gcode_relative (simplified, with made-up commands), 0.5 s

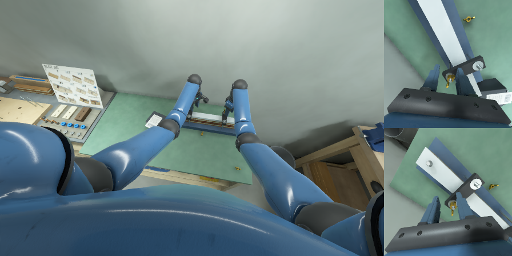R 663 -145 159, 0 0 -100, -78 62 0, 40. L 667 95 159, 2 0 -100, -78 63 -2, 40. Base. Camera 97 12 854, 50 9 -86, 17 -99 0

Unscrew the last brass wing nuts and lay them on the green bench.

T1 G91 G1 X22.8 Y-19.0 Z-0.1 A0.2 B0.1 C-7.1 S40.1
T2 G91 G1 X22.4 Y-18.4 Z1.1 A0.1 B0.1 C-7.2 S40.1
M100 (base) -0.2 0.1 0.1
